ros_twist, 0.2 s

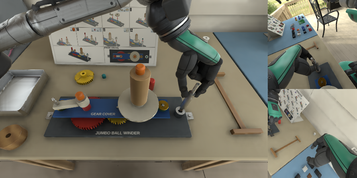R 417 -456 304, -4 9 -99, 90 43 0, 17, tips 14 24 125, 15 69 126, 6 44 74, -10 40 66, -21 39 59. L 391 -132 121, -34 -1 -94, 0 100 -1, 3, tips 16 -34 124, 16 -60 125, 7 -45 63, -10 -43 56, -22 -42 51. Base. Head 0 34. Camera 219 0 355, 61 0 -79, 0 -100 0

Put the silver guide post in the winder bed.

right_twist: {linear: {x: 0.000, y: 0.000, z: 0.000}, angular: {x: 0.00, y: 0.00, z: 0.00}}
right_gripper: {position: 0.017}
right_thumb: {thumb_x: 0.000, thumb_y: 0.000, thumb_z: 0.000}
right_index: {index_x: 0.000, index_y: 0.000, index_z: 0.000}
right_middle: {middle_x: 0.000, middle_y: 0.000, middle_z: 0.000}
right_ring: {ring_x: 0.000, ring_y: 0.000, ring_z: 0.000}
right_little: {little_x: 0.000, little_y: 0.000, little_z: 0.000}
left_twist: {linear: {x: 0.006, y: 0.007, z: -0.018}, angular: {x: -0.13, y: 0.00, z: 0.00}}
left_gripper: {position: 0.000}
left_thumb: {thumb_x: 0.000, thumb_y: 0.000, thumb_z: 0.000}
left_index: {index_x: 0.000, index_y: 0.000, index_z: 0.000}
left_middle: {middle_x: 0.000, middle_y: 0.000, middle_z: 0.000}
left_ring: {ring_x: 0.000, ring_y: 0.000, ring_z: 0.000}
left_little: {little_x: 0.000, little_y: 0.000, little_z: 0.000}
cmd_vel: {linear: {x: 0.000, y: 0.000}, angular: {z: 0.00}}
head: {pan: 0.00, tilt: 0.00}
